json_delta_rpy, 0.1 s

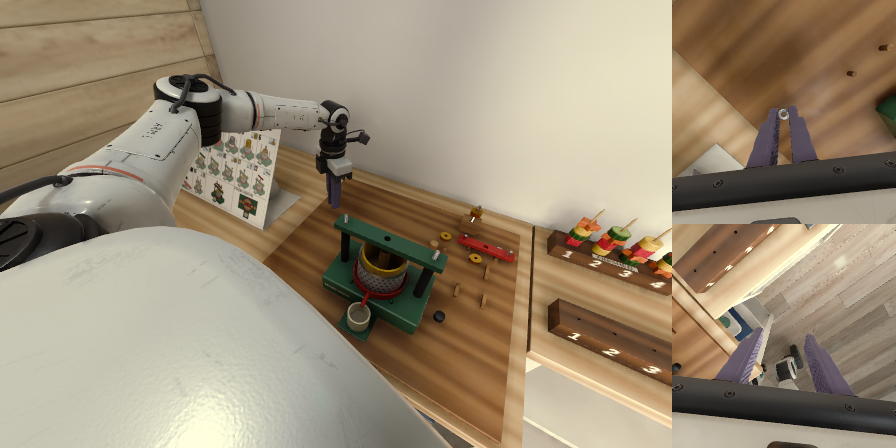R 490 -280 205, 0 0 -100, -50 -87 0, 60. L 525 482 64, 1 0 -100, -30 -95 0, 14. Base. Head 46 45. Camera 126 58 549, 49 51 -71, 72 -69 0

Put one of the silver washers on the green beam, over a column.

{"left": {"position": {"x": -1.5, "y": -20.0, "z": 9.8}, "rotation": {"roll": -0.3, "pitch": 0.2, "yaw": -1.2}, "grip": 0.09}}
